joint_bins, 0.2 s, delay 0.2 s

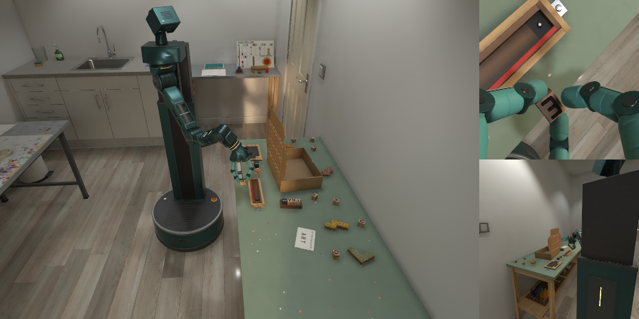R joints -45 38 86 25 -85 106, 498 430 98, 47 14 -87, 40 -92 7, 20, tips 0 -21 152, 10 6 148, -19 11 152. Torso joints 605. Base. Camera 1573 461 929, -83 -3 -55, -4 100 -1

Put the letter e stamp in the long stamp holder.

118 126 128 128 133 126 9 128 128 128 128 128 128 128 128 128 128 128 128 128
